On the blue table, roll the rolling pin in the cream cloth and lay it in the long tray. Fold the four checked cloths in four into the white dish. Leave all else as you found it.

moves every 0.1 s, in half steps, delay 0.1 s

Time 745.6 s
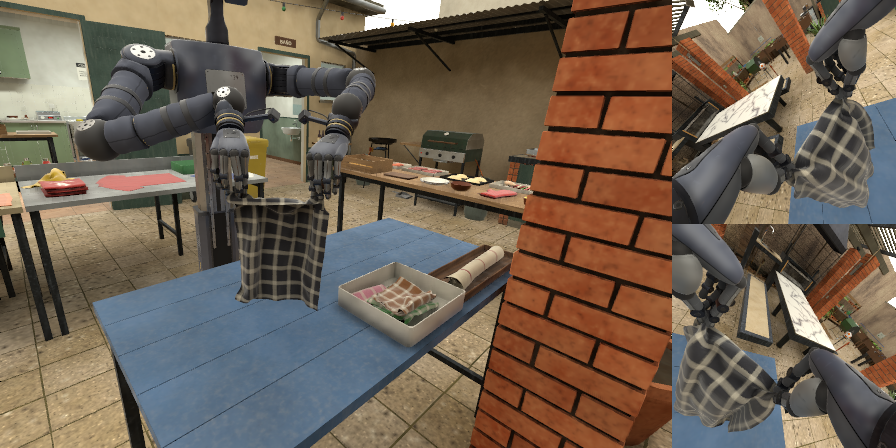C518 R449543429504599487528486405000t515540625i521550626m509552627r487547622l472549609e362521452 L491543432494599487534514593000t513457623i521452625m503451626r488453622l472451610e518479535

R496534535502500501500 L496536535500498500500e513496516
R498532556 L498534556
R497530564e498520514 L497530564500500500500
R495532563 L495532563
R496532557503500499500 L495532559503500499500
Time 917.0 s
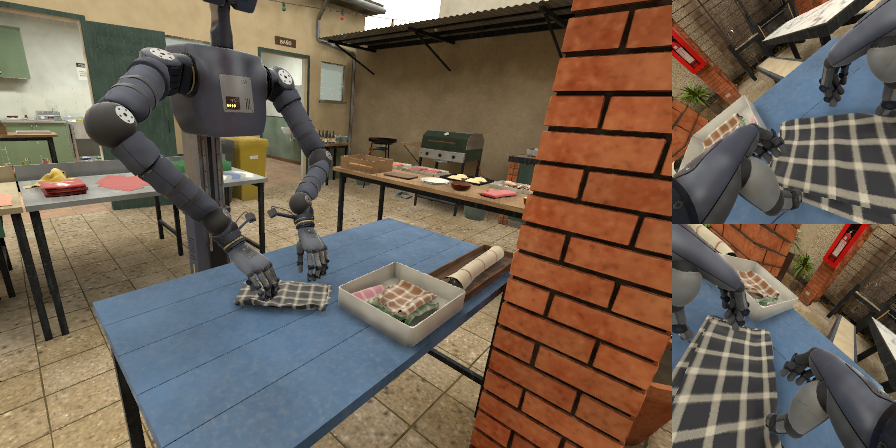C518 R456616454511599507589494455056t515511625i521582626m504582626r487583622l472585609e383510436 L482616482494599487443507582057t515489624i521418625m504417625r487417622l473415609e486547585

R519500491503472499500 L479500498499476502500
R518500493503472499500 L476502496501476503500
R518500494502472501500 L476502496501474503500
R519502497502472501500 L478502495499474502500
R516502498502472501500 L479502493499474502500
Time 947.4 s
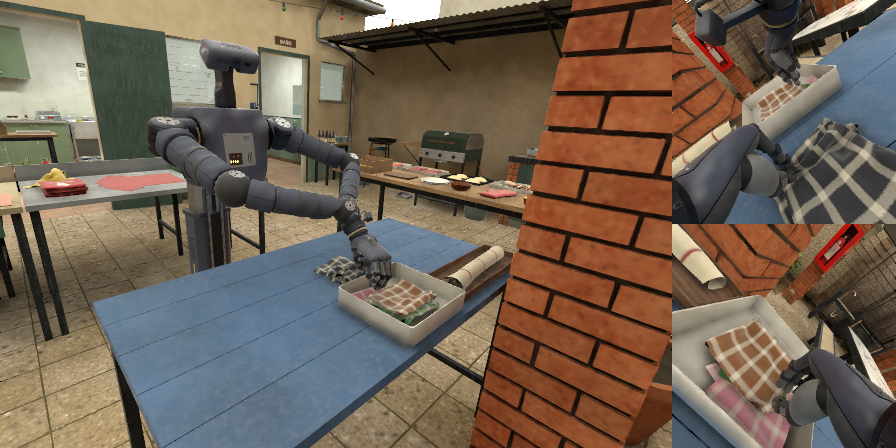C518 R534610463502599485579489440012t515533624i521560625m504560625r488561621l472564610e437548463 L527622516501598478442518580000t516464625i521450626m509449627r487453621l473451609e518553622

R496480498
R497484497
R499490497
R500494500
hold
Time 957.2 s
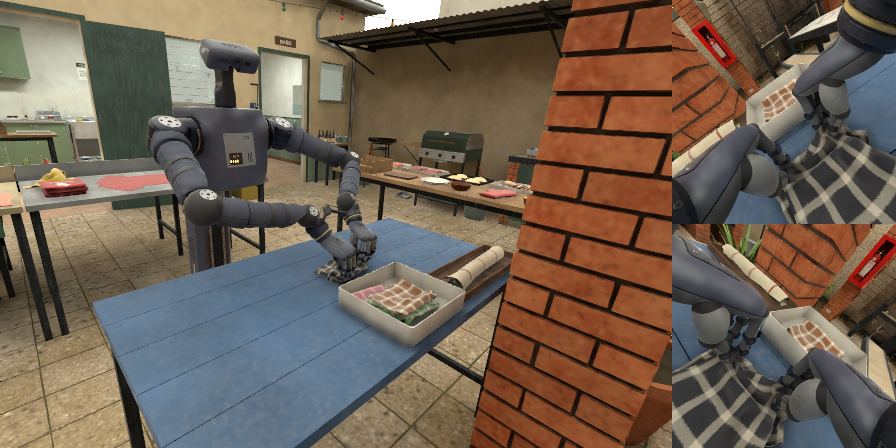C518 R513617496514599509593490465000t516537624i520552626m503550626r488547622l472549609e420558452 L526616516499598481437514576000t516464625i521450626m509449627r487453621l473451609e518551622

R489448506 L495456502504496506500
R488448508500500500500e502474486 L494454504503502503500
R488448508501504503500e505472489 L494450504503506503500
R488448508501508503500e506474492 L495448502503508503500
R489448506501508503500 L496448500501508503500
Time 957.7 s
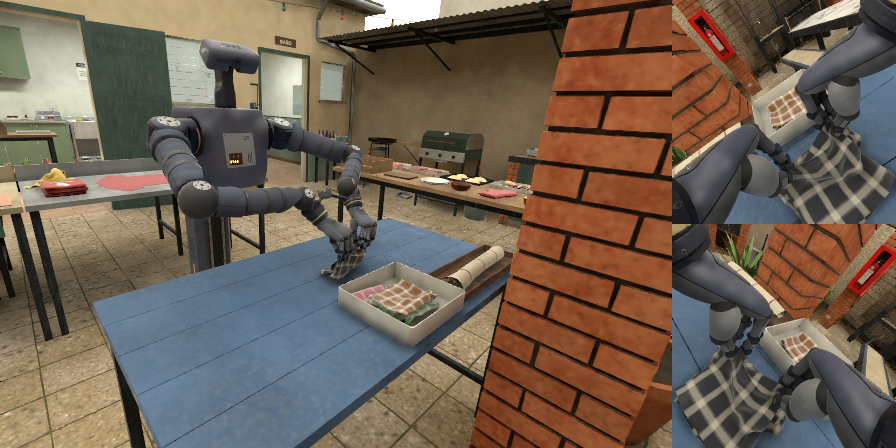C518 R510603498514599509592490463000t516537624i520552626m503550626r488547622l472549609e420552449 L525603517495599484439510578000t516464625i521450626m509449627r487453621l473451609e520543624

R488450502501508503500 L494448500501508503500e507466505
R493450497501508503500 L495448496502508501500
R495450496501510503500 L498450490502510501500
R497450492502510501500 L502450486502510501500
R498452490502510501500 L505452483502510501500
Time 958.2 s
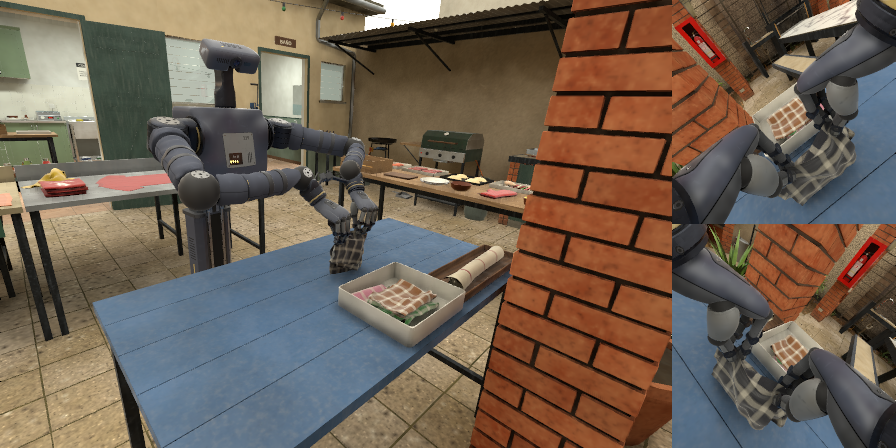C518 R508590497513599509589492456000t516537624i520552626m503550626r488547622l472549609e421546447 L524590515493599485445509583000t516464625i521450626m509449627r487453621l473451609e522536623

R499460487501508503500 L505460483501508503500
R498468488499506502500e504476495 L504468484501506503500
R499480493 L503478488500504500500
R500488496500502500500 L500486494
R501494498 L501494498500502500500
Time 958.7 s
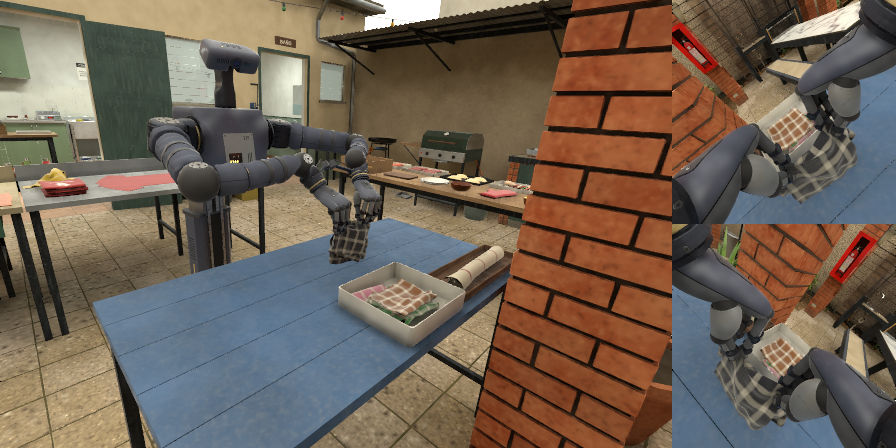C518 R508582495513599509587493451000t515537624i520552626m503550626r488547622l472549609e422541446 L525582512491599486449507586000t516464625i521450626m509449627r487453621l473451609e523532620

hold
hold
hold
hold
hold
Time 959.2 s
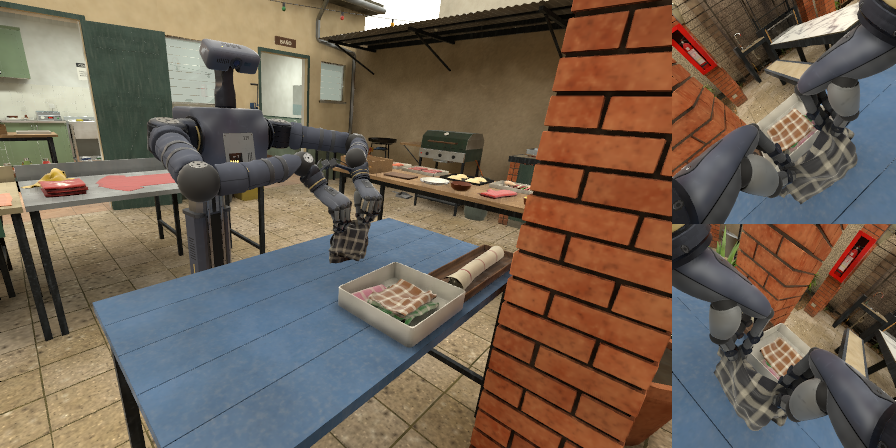C518 R508582495513599509587493451000t515537624i520552626m503550626r488547622l472549609e422541446 L525582512491599486450507586000t516464625i521450626m509449627r487453621l473451609e523532620

hold
hold
hold
hold
hold
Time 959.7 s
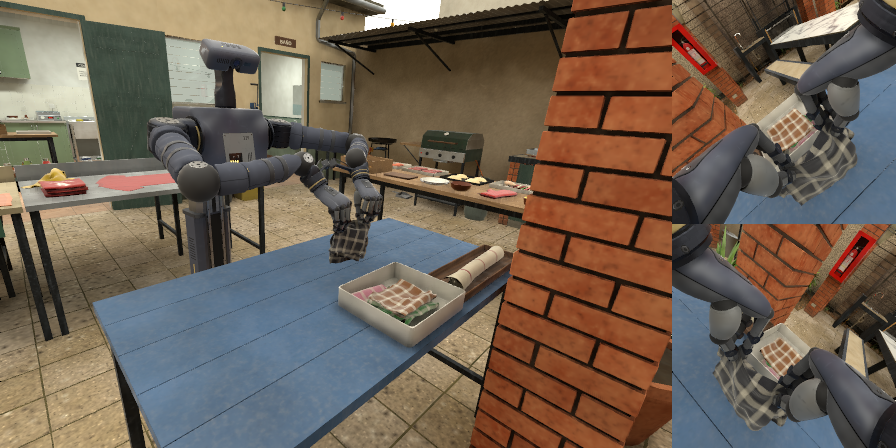C518 R508582495513599509587493451000t515537624i520552626m503550626r488547622l472549609e422541446 L525582512491599486450507586000t516464625i521450626m509449627r487453621l473451609e523532620

R496500505 L497500503
R492500509 L492500509
R484500517502500501500 L484500517502498501500
R479500524 L478500526
R471500533501498503500 L470502535502498501500
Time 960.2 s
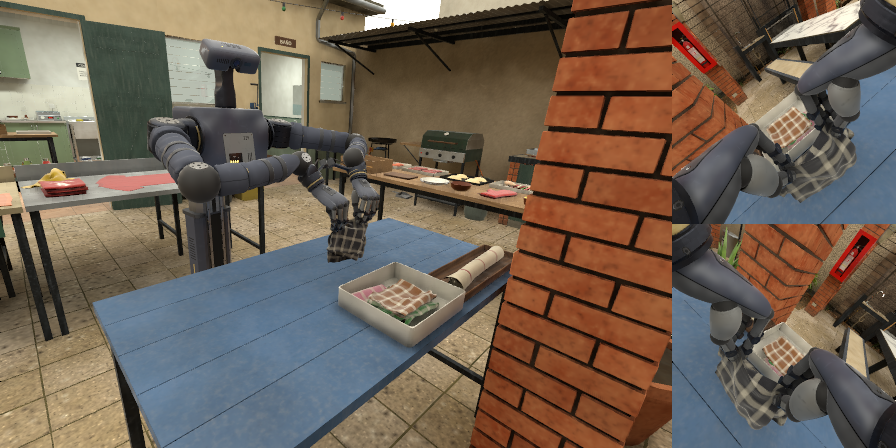C518 R504582499512599509587494451000t515537624i520552626m503550626r488547622l472549609e422542447 L521582516491599487449506586000t516464625i521450626m509449627r487453621l473451609e522532623

R465502542501496503500 L464504543504498502500e490494535
R463504545501496503500 L463504545504498502500e489490537
R462506543501498503500 L462504545502496501500
R462506543501498503500e509504508 L459508546504496502500
R462508545501496503500e512504512 L456510547
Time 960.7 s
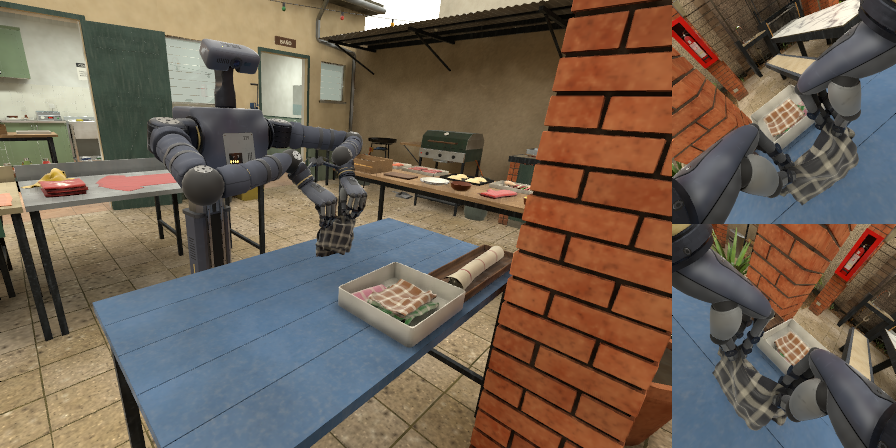C518 R494584512510599511588496454000t516537624i520552626m503550626r488547622l472549609e424544449 L510584529490599490446504584000t516464625i521450626m509449627r487453621l473451609e519531633

R458510547501496503500e513510514 L456510549504498502500
R456512549502496505500e515514517 L454512552504496502500
R462514543e513516516 L462516545503496503500
R473520532501498503500e509516515 L472520531503498503500
R492536514 L490534513502498501500
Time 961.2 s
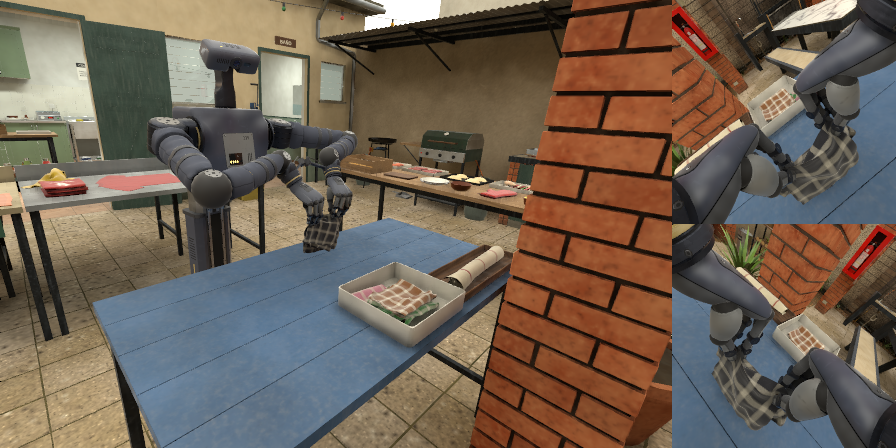C518 R485587522507599512590499456000t516537624i520552626m503550626r488547622l472549609e427547453 L501588540489599491444501583000t516464625i521450626m509449627r487453621l473451609e514532643

R507548494500498500500 L506548496
R517550481499498497500 L516552483498500499500
R523548477500500496500 L523548477496500498500
R527544472500500496500 L529544473495500496500
R530540469497500497500e486506492 L530540469
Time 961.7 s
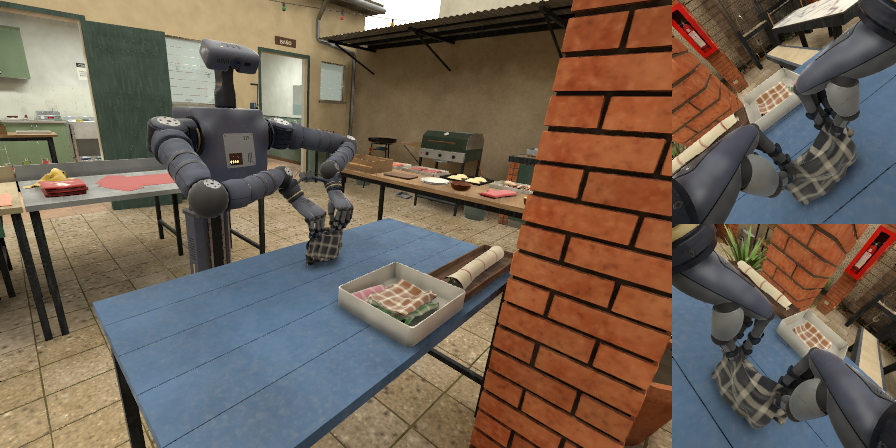C518 R490600518509599512590497457000t516537624i520552626m503550626r488547622l472549609e423554452 L505601536491599489443503582000t516464625i521450626m509449627r487453621l473451609e515538639

R531538468497500497500e490504493 L531538468497500497500
R534538467498500495500e489508495 L533538468495500496500
R532538466498500495500e488512497 L533536468494500498500
R532534466498500495500e490510498 L534534467494500498500
R534532467498500495500e494508500 L534532467495500496500
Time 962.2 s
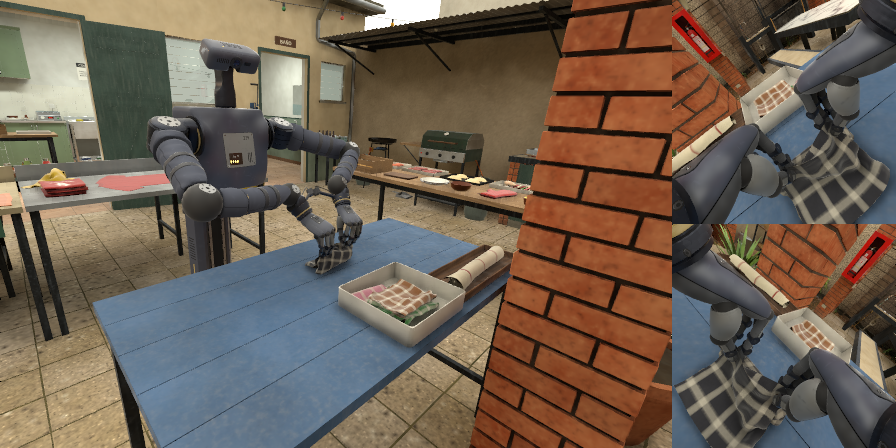C518 R500612508513599509590492457000t516537624i520552626m503550626r488547622l472549609e420556451 L516612526493599485444508582000t516464625i521450626m509449627r487453621l473451609e518543631

R535528465499500493500e496506500 L535528465495500496500
R535524463498500495500e497504501 L537524464495500496500
R535522463498500495500e499504502 L537522464495500496500
R532516470e501504503 L531518468
R525512476499500497500e502500501 L525512476496500498500
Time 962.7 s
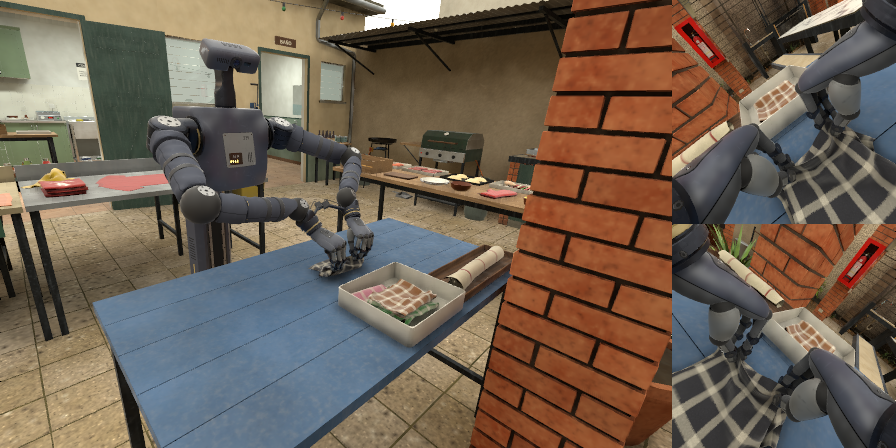C518 R509618499517598507590488457000t516537624i520552626m503550626r488547622l472549609e420557451 L524618517495598482444512582000t516464625i521450626m509449627r487453621l473451609e519548622

R516506483499502497500 L518506484
R509504489 L509502489
L504500495
hold
hold
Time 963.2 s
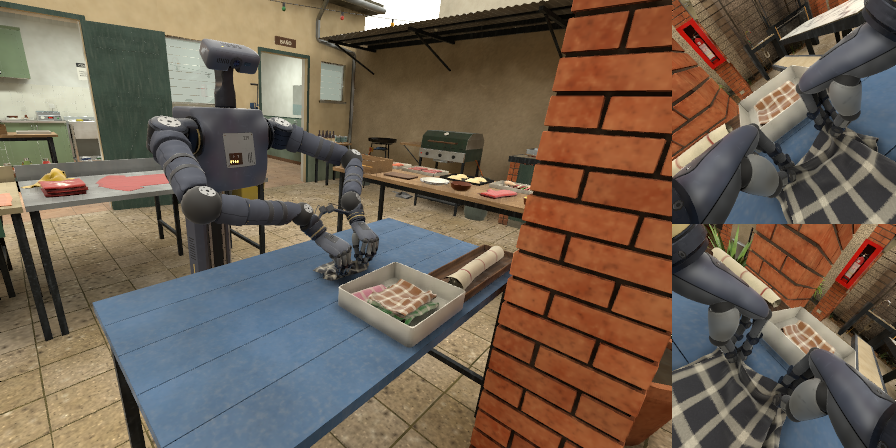C518 R511619496518598507589487457000t516537624i520553626m503550626r488547622l472549609e420557452 L527619514496598481444514582000t516464625i521450626m509449627r487453621l473451609e520549620

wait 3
Rt505539479i498477489m502487493
Rt503525488i500489494m501498496r499509501l498508502
Rt500498498i500513501m500512500r499523501l498520502
Rt498479500i499522500m499526499r499527501l500527500
Rt498473501i499521499m500525499r501522499
Rt499479501i499516499m500516499
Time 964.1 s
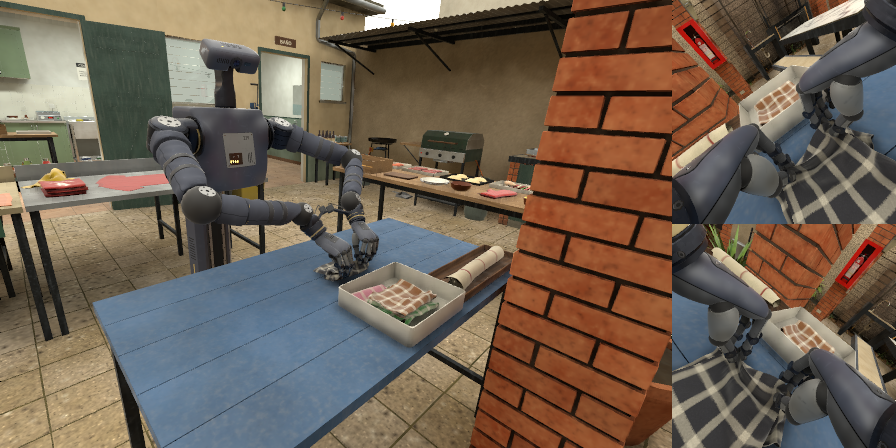C518 R511619496518598507589487457026t515528624i521568626m504569626r486572623l470572611e420557452 L527619514496598481444514582000t516464625i521450626m509449627r487453621l473451609e520549620

Rt500493500i500507499m500505500r501504499l502506499
hold
hold
Rm500499500
hold
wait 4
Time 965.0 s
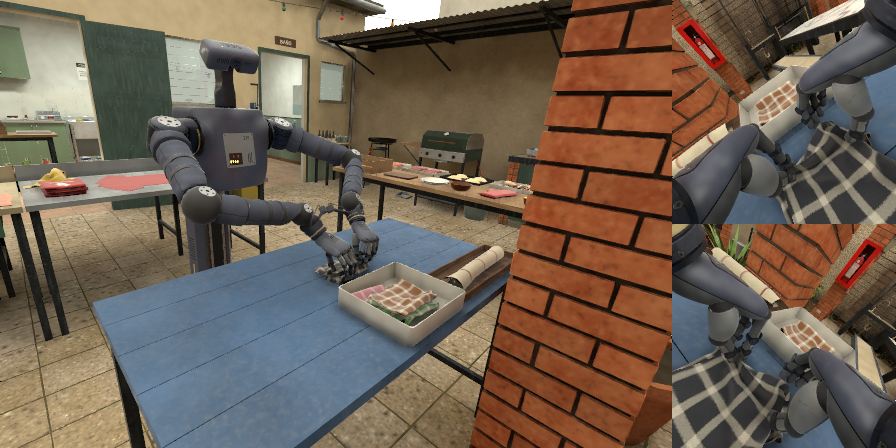C518 R511619496518598507589487457048t515515624i521578625m504578625r488579622l473581609e420557452 L527619514496598481444514582000t516464625i521450626m509449627r487453621l473451609e520549620

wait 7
R500494500
R500488500
R497480501501500503500
R496472500502498505500
R496468500502498505500
R496468500502500505500
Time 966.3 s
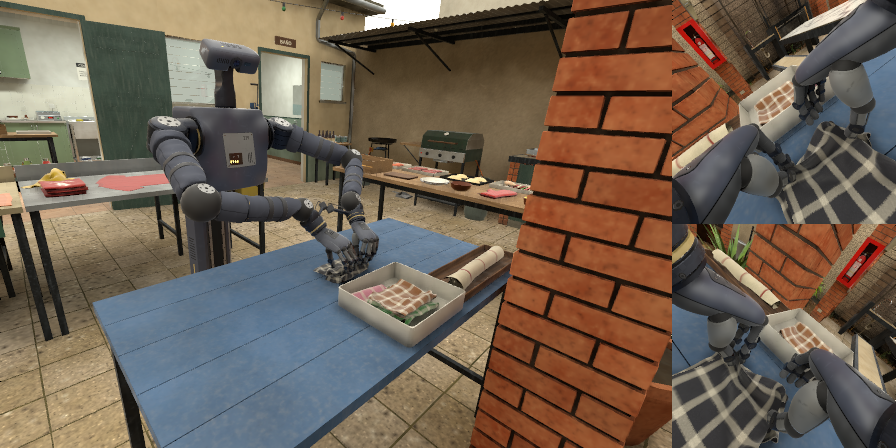C518 R510614496516598508590489457048t515515624i521578625m504578625r488579622l473581609e420553450 L527619514496598481444514582000t516464625i521450626m509449627r487453621l473451609e520549620

R496476500502500505500
R497486501
Re503490497
R500498500
hold
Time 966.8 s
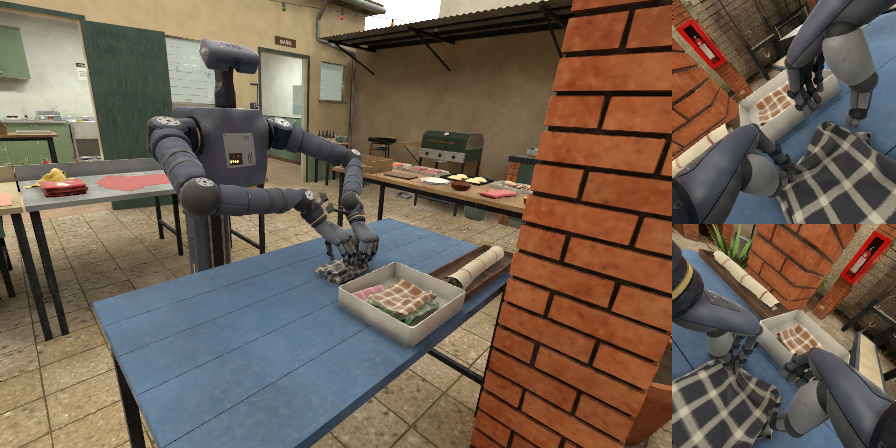C518 R510609496513599509590492457048t515515624i521578625m504578625r488579622l473581609e421550449 L527619514496598481444514582000t516464625i521450626m509449627r487453621l473451609e520549620

hold
R499502502t500496500i500504500m500505500r500505500l500504500
R500506504499500497500
R501510507496500494500l500503500
R502514510495500491500
R504518510493500491500
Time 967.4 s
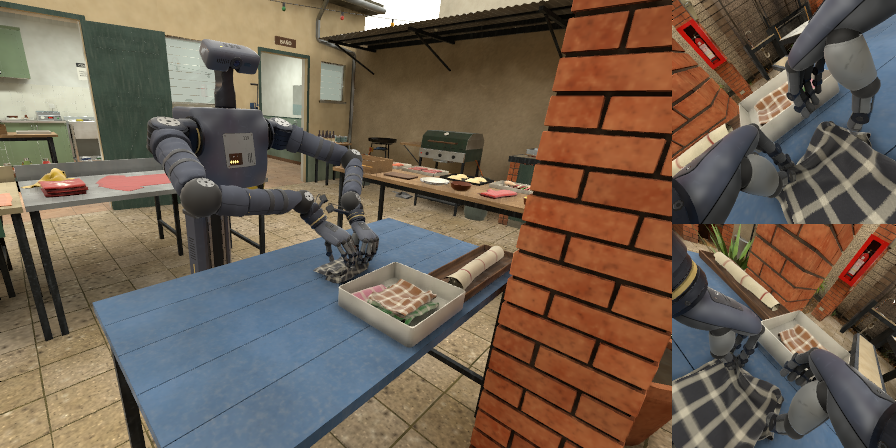C518 R510611497516598507590489457056t515511624i521582625m504583625r488583622l473585609e421553450 L527619514496598481444514582000t516464625i521450626m509449627r487453621l473451609e520549620

R504524510492502488500
R503528508
R501530503
R502524501
R501520503
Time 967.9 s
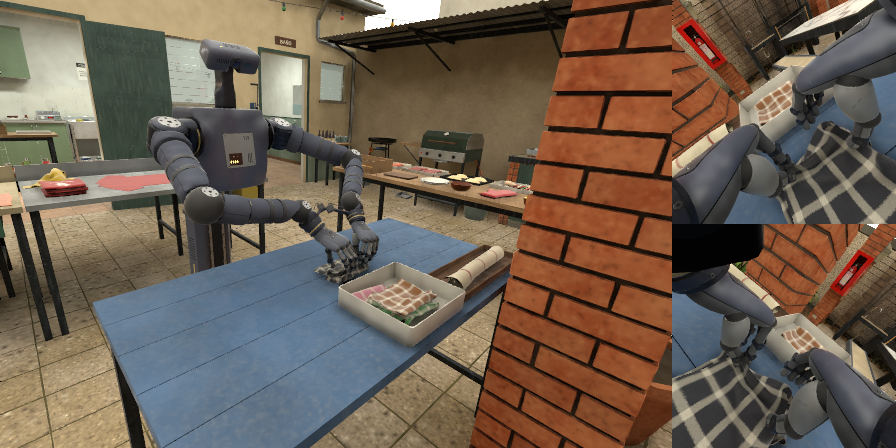C518 R511618499522598503588482457056t515511624i521582625m504583625r488583622l473585609e421559453 L527619514496598481444514582000t516464625i521450626m509449627r487453621l473451609e520549620

R499514502
R500508500
Re503494499
hold
hold
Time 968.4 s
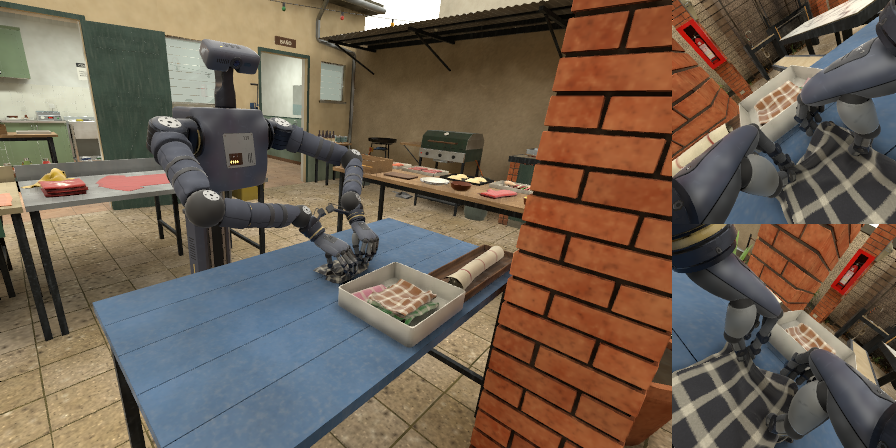C518 R511621499522598503588482457056t515511624i521582625m504583625r488583622l473585609e422559454 L527619514496598481444514582000t516464625i521450626m509449627r487453621l473451609e520549620

hold
Rt500509500i500492500m500491500r500492500l500492500
Rt500513500i500488500m500488500r500488500l500489500
R501500498t500512500i500488500m500488500r500488500l500489500
R503500499499500502500m500496500r500494500
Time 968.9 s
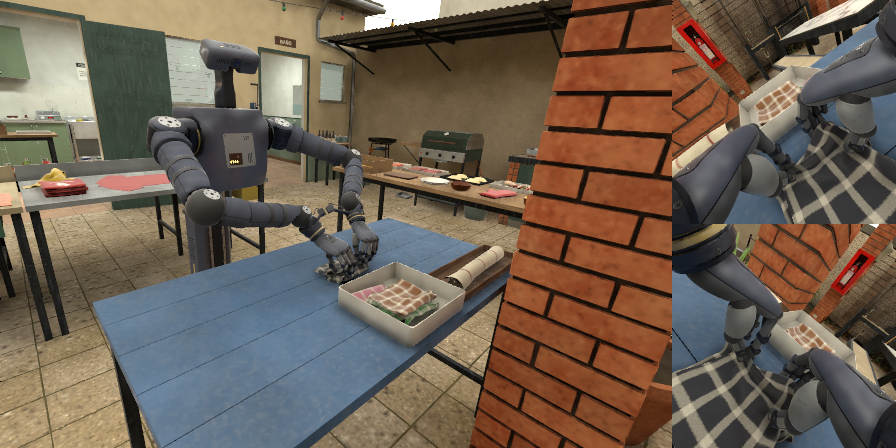C518 R511621499522598503588482457034t515522624i521571625m504572626r488572622l473575609e422559454 L527619514496598481444514582000t516464625i521450626m509449627r487453621l473451609e520549620

R503498499501500503500t501513497i500494499m500496499r500494500l500494500
R503498499501500503500t503528490i499486496m500491497r500494500l500494500
R503500499501500503500t504536484i499481494m501488496l500495500
R503500499t503525489m501490497r500495500l500495500
R503500499501500503500t501510496i500490497m500495499r500495500l500495500
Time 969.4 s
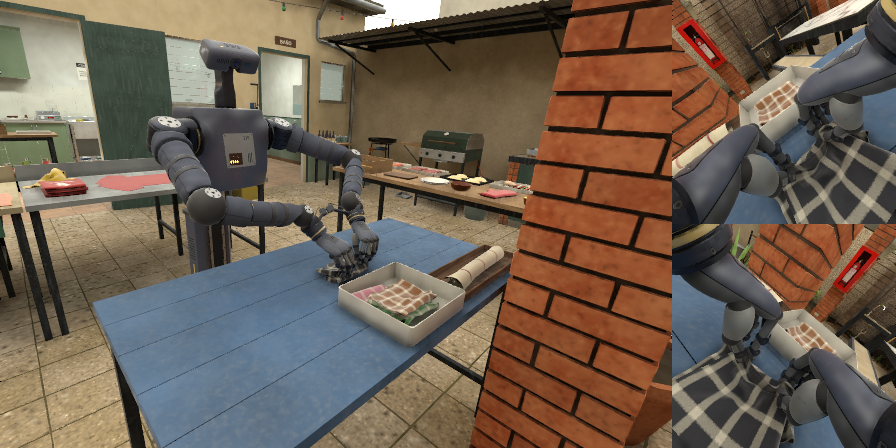C518 R512621499520598504589484457000t517547617i520560623m504561623r488564622l472566609e422558454 L527619514496598481444514582000t516464625i521450626m509449627r487453621l473451609e520549620

Rt501504499i500492498m500496500r500495500l500495500
Rt500498502i500494500m500497501r500496500l500496500
R501500498t499495503i500496500m500498501r500497500l500497500
Rt499494503i500497500r500497500l500497500
R500500500502500501500t499495503r500497500l500497500
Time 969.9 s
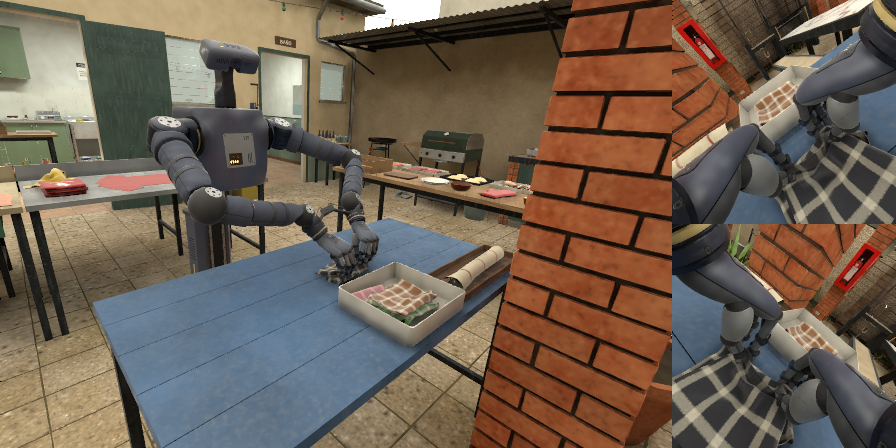C518 R513621498519598504589485457001t516542621i520558624m504559624r488558622l472560610e423558454 L527619514496598481444514582000t516464625i521450626m509449627r487453621l473451609e520549620

Rt499495502i501500500
Rt500496502r500498500l500498500
Rt500497501i500501501
Rt500497501i500501501m500500501
hold
Rr500499500l500499500
Rm500499500
Rt500505499i500497499m500498499
Rt502518494i499491497m500495498
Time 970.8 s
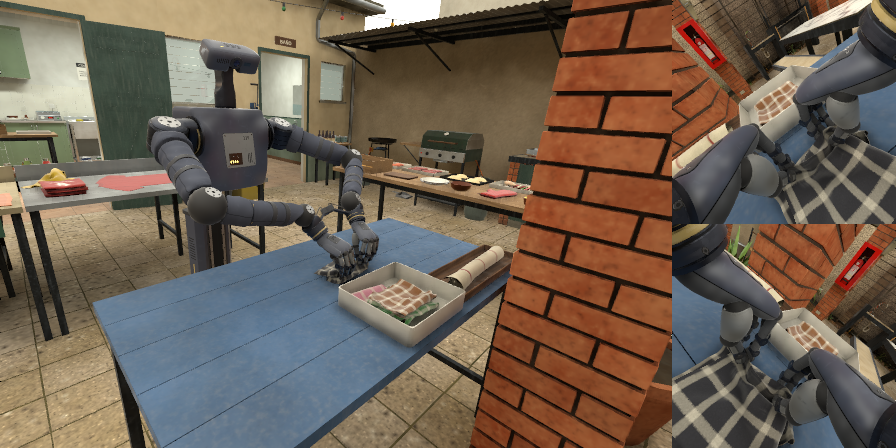C518 R513621499518598505589486457007t515536624i521558625m504558625r488554622l472556610e423558454 L527619514496598481444514582000t516464625i521450626m509449627r487453621l473451609e520549620

Rt504530486i499484493m500491496
Rt505532482i499482492m500490496r500499500l500499500
Rr500498500
Rt504532482i497481492m501490496l500498500
Rm501490496r500498499
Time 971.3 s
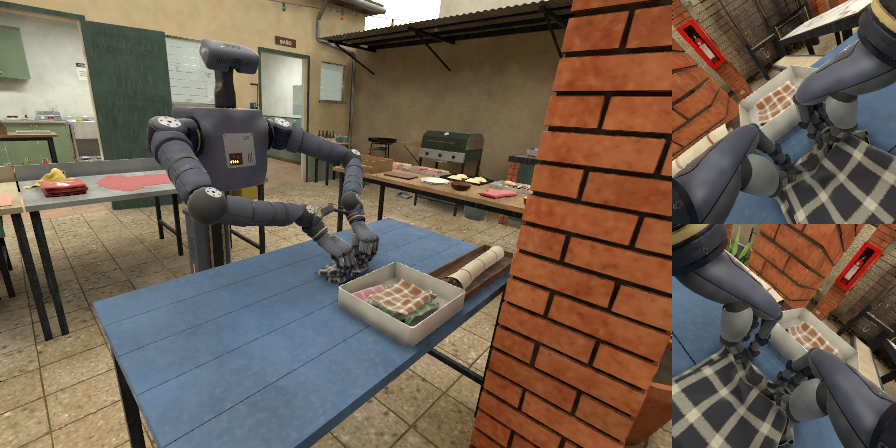C518 R513621499518598505589486457000t517544621i526556625m503554624r488553622l472555610e423558454 L527619514496598481444514582000t516464625i521450626m509449627r487453621l473451609e520549620

Ri494480491r500498499l501498500
Rt504530483i496478491m501490496r500498500
Ri497478490l500498500
Ri500476489r500499500
Rt504531482m502489495r500498500l500498500
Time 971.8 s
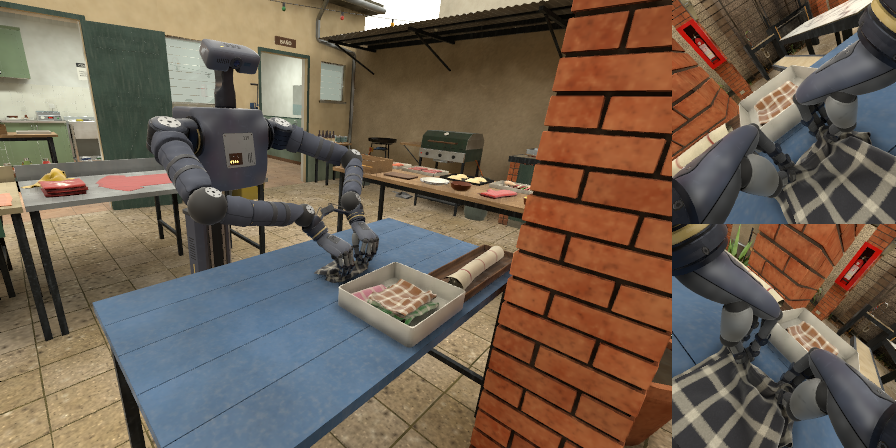C518 R513621499518598505589486457000t517545622i522558626m503553624r488550622l472552610e423558454 L527619514496598481444514582000t516464625i521450626m509449627r487453621l473451609e520549620

Rt503531482
hold
R500496500i496475489 L500498500
R498492499 L500494500
R499486497 L499488502
R497478497501502503500m502490495l500499500 L501482503500502500500
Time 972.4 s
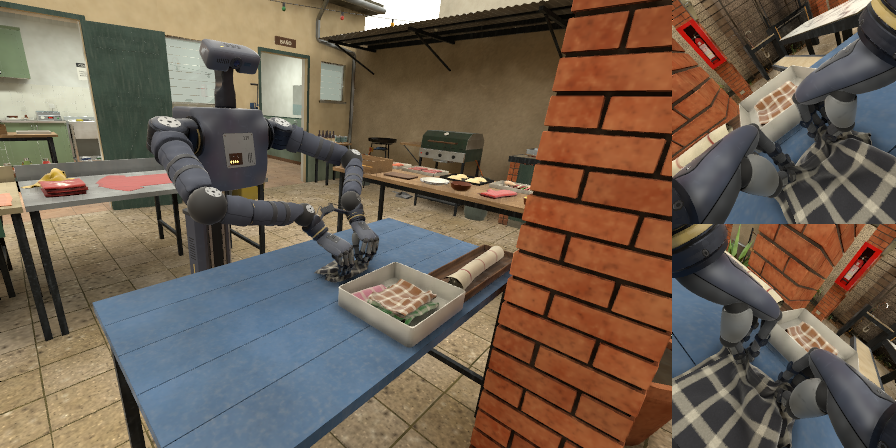C518 R512619498518598505589486457000t517545622i523558626m503552625r488548622l472550610e423557454 L527618514496598481444514582000t516464625i521450626m509449627r487453621l473451609e520548620

R494468498503504503500r500499500 L500474504502504501500e507474503
R494458500 L498466504502506501500
R494454500502504501500e502476490 L497460503502504501500
R493452501503502503500e503470488 L496458505504502502500
R493452501503502503500e503470488 L496456505504502502500
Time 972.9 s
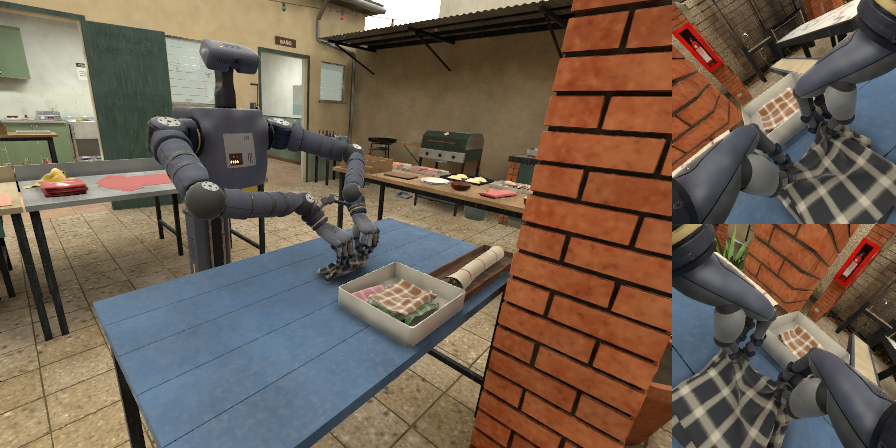C518 R511608498516598507588489454000t518546622i523558627m505553625r488547622l472549610e423551451 L526608515495598483447512584000t516464625i521450626m509449627r487453621l473451609e521541622

R491454501 L494454504503502503500
R491454501501502503500 L495452502503502503500
R494452500503502503500 L496452500
R494454498 L496454498502502501500
R496454494501502503500 L498454495502504501500
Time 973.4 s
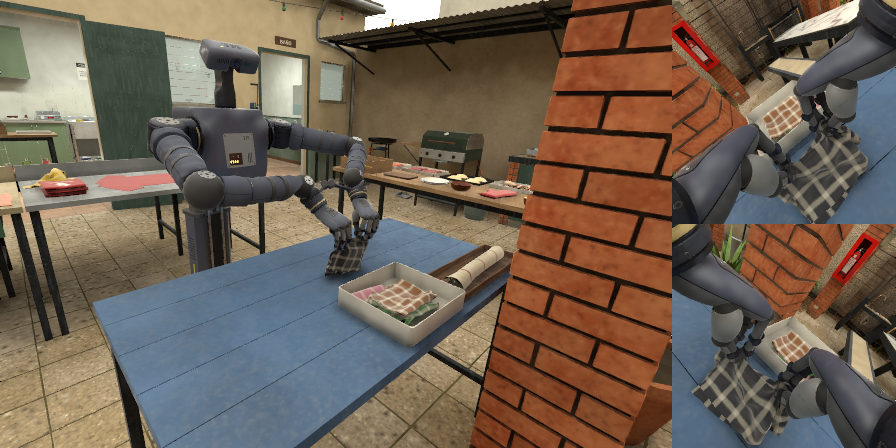C518 R509596499514599509588491452000t518546622i523558627m505553625r488547622l472549610e423545448 L525597516493599485448509585000t516464625i521450626m509449627r487453621l473451609e522534623

R495454491 L499452491502504501500
R496454490500502500500e499470491 L501454487502504501500
R498460488500504500500 L499460487
R499466487 L501468487502502501500e505476487
R499476491501502503500 L502478490e504484491
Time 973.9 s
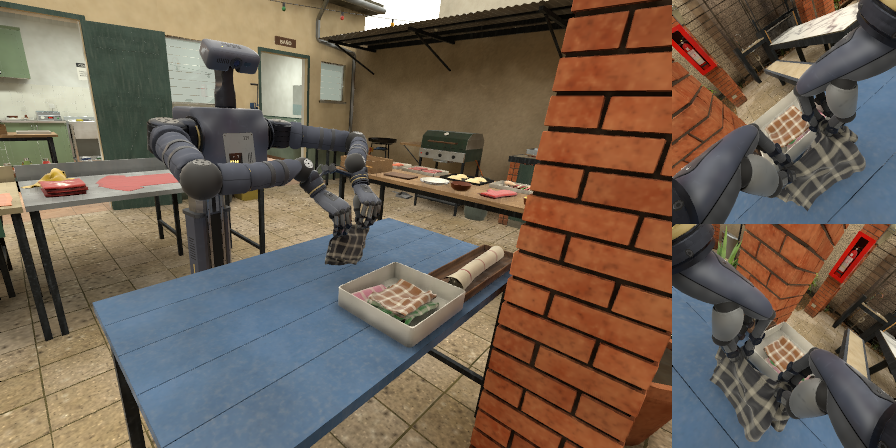C518 R508585496514599509586492450000t518546622i523558627m505553625r488547622l472549610e423539446 L525585513491599486450508586000t516464625i521450626m509449627r487453621l473451609e524528620

R500486494 L500486494e502494496
R499494497 L501494498
hold
R500498500
L500500500
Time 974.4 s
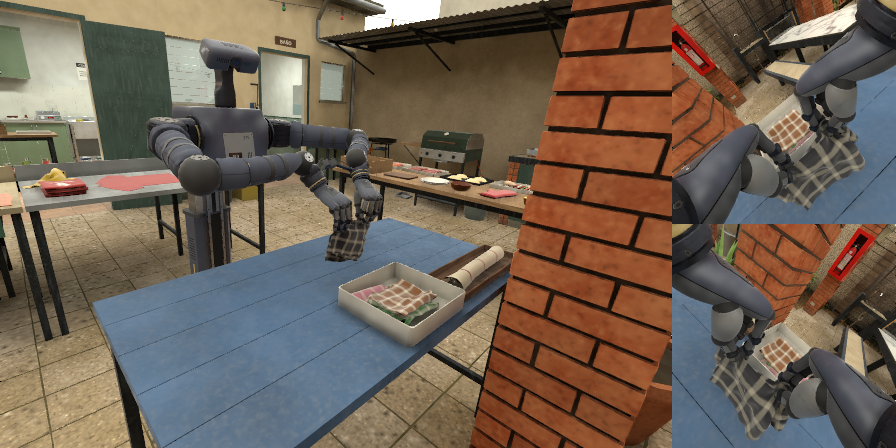C518 R508582495513599509586493450000t518546622i523558627m505553625r488547622l472549610e423537446 L525582512491599487451507587000t516464625i521450626m509449627r487453621l473451609e524528620

hold
hold
hold
hold
hold
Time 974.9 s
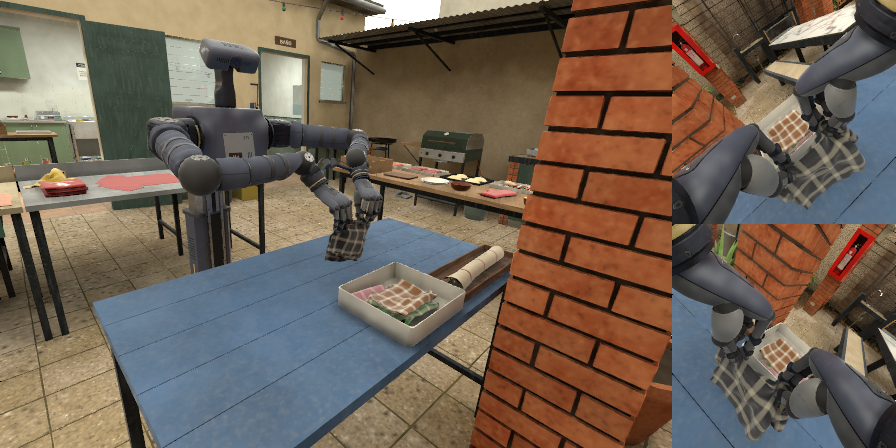C518 R508582495513599509586493450000t518546622i523558627m505553625r488547622l472549610e423537446 L525582511491599487451507587000t516464625i521450626m509449627r487453621l473451609e524528619

hold
hold
hold
hold
hold
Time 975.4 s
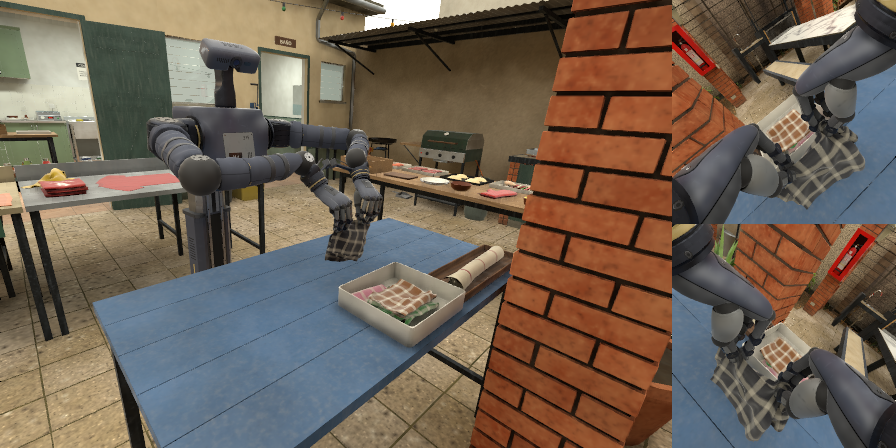C518 R508582495513599509586493450000t518546622i523558627m505553625r488547622l472549610e423537446 L525582511491599487451507587000t516464625i521450626m509449627r487453621l473451609e524528619

hold
R498500499e498494499 Le500490500
Re497490501 L500502500e501486498
Re497488501 Le499486497
Re497488501 Le498486499
R500502500e497486503 Le498484499
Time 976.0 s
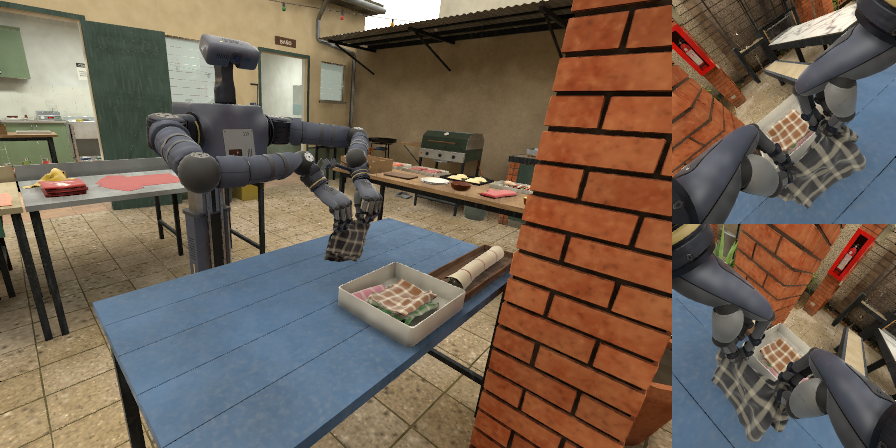C518 R508582495513599509586493450000t518546622i523558627m505553625r488547622l472549610e423535446 L525582511491599487451507587000t516464625i521450626m509449627r487453621l473451609e524524619

R500502500e497486503 Le499482497
Re497484503 Le499480497
Re497484503 Le499480497
Re496482505 Le499480497
Re496482505 Le497480497
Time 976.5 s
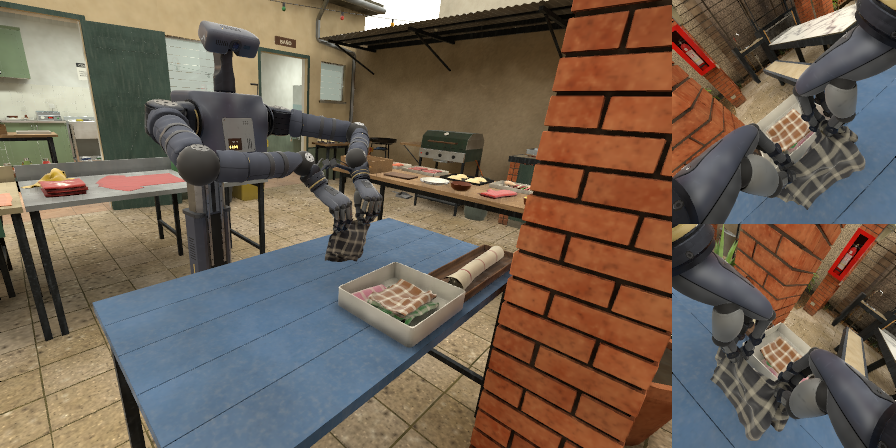C518 R508582495513599509586493450000t518546622i523558627m505553625r488547622l472549610e422530448 L525582511491599487451507587000t516464625i521450626m509449627r487453621l473451609e523519618

Re496480505 Le498478495
Re496480505 Le498478495
Re496480505 Le497480497
Re495482507 Le497480497
Re495480507 Le496480494
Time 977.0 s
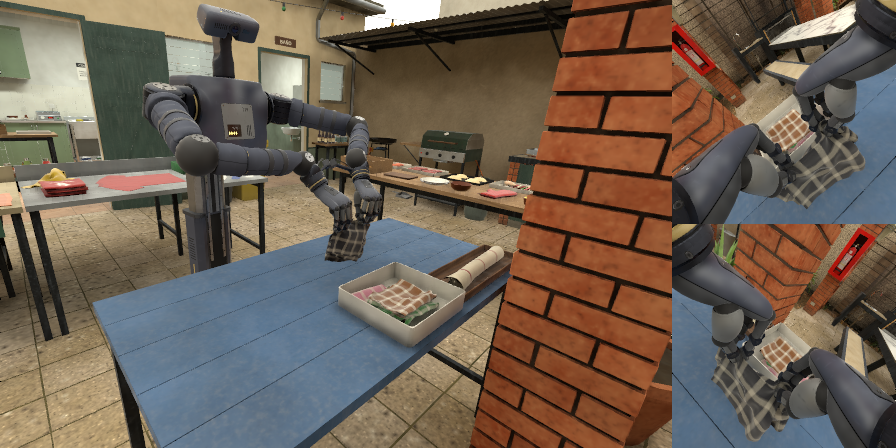C518 R508582495513599509586493450000t518546622i523558627m505553625r488547622l472549610e421525449 L525582511491599487451507587000t516464625i521450626m509449627r487453621l473451609e523513616

Re497478507 Le496478494
Re497478507 Le496480494
R500498500e497478507 Le496480494
Re497482507 L502498501e495482496
Re498486506 Le497486497
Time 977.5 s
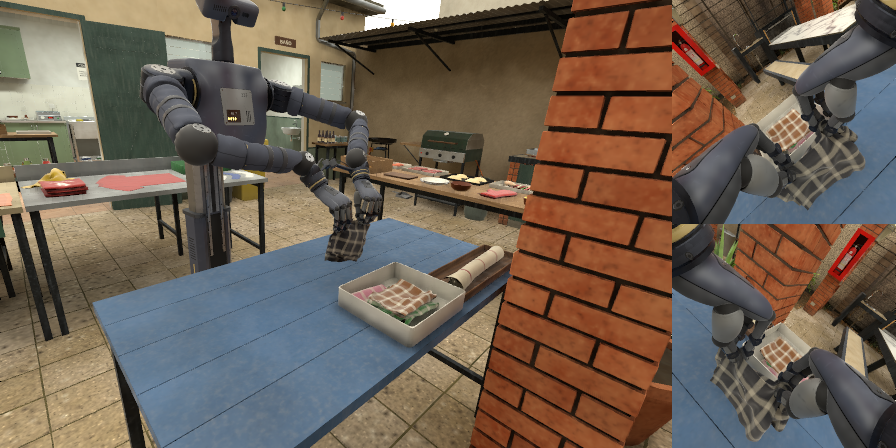C518 R508582495513599509586494450000t518546622i523558627m505553625r488547622l472549610e420519452 L525582511491599487451507587000t516464625i521450626m509449627r487453621l473451609e522508615

Re498488504 L500498500e497490497
Re497490503 Le496492498
hold
hold
hold
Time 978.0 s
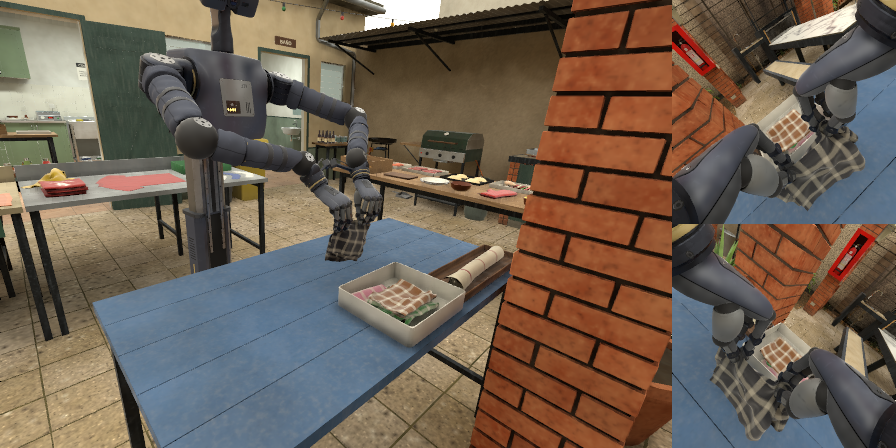C518 R508582495513599509586493450000t518546622i523558627m505553625r488547622l472549610e420517453 L525582511491599487451507587000t516464625i521450626m509449627r487453621l473451609e521506614

hold
hold
hold
R494498498 L494498500
R489498495500498500500 L487498499500498500500
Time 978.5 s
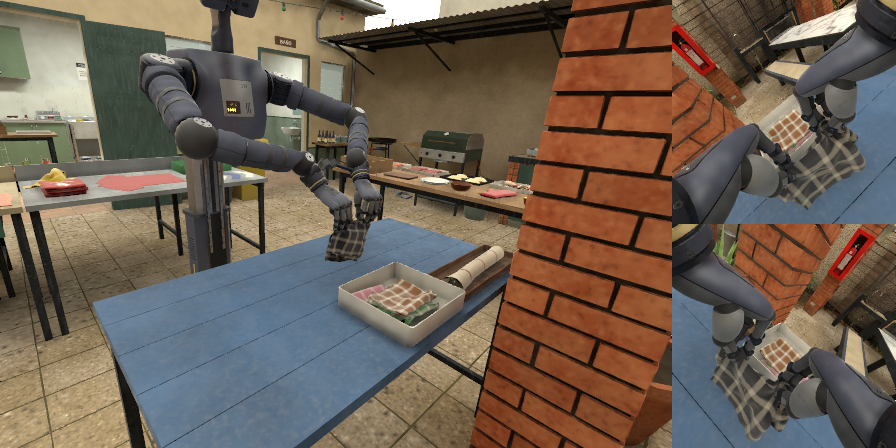C518 R508582495513599509586493450000t518546622i523558627m505553625r488547622l472549610e420517452 L524582511491599487451507587000t516464625i521450626m509449627r487453621l473451609e521506614

R477498492500496500500 L476500496500496500500
R467500490500494500500 L464500493502494501500
R454500485502492501500e462488471 L450500490502492501500
R447500482502490501500 L439502489502490501500
R444500478502488501500 L437500489500490500500
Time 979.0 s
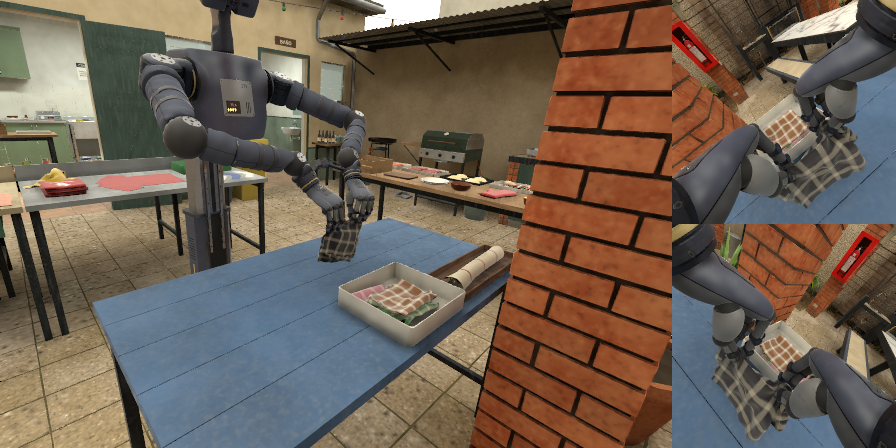C518 R498582492512599510589494455000t518546622i523558627m505553625r488547622l472549610e411515446 L513582509491599487445506583000t516464625i521450626m509449627r487453621l473451609e519511612

R443502480502488501500 L436502488502490501500
R444502483502490501500 L437502489502490501500
R444502483499490502500e451484473 L437504489501490503500e488528471
R442502482499488502500e450480474 L437502489501490503500e488528467
R443502480501488503500e447482476 L437502489502490501500e484530465
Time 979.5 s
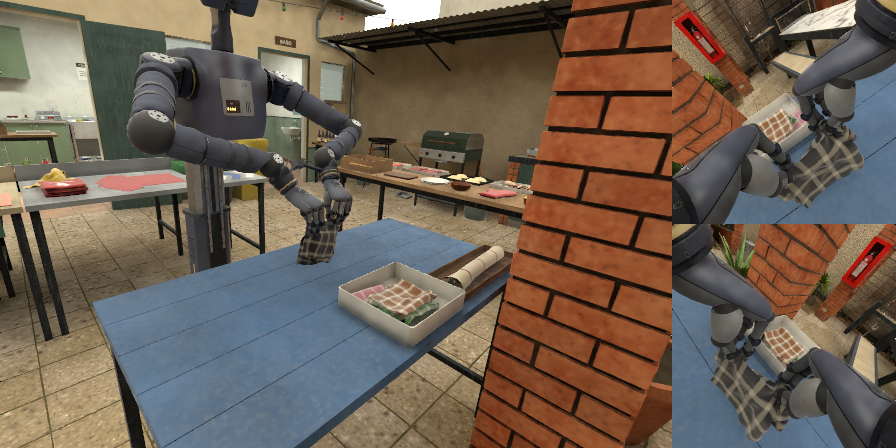C518 R482583487510599512594495465000t518546622i523558627m505553625r488547622l472549610e397512439 L496583506491599487437505577000t516464625i521450626m509449627r487453621l473451609e516520605

R445502481502490501500e446484479 L436504488502490501500e481534462
R445502481502490501500 L436502488502490501500e480534461
R442502482501490503500 L435504490502490501500e476534459
R442502482501490503500 L435504490500490500500e473534456
R439502481500490500500 L429504487502490501500e468536452
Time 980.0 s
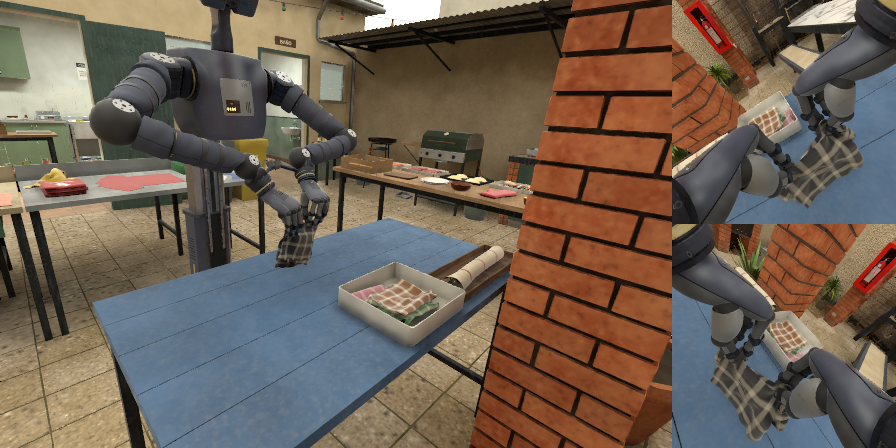C518 R468583483507599513596497473000t518546622i523558627m505553625r488547622l472549610e381507434 L480584503492599487430503571000t516464625i521450626m509449627r487453621l473451609e510530594

R432502480500490500500 L426502486502490501500e463536449
R429502478501490503500 L420502484502490501500e457536447
R427504478501490503500 L417504485502492501500e452538445
R426504480501490503500 L417504485502492501500e446536447
R428504480499490502500 L419504485500490500500e444532448
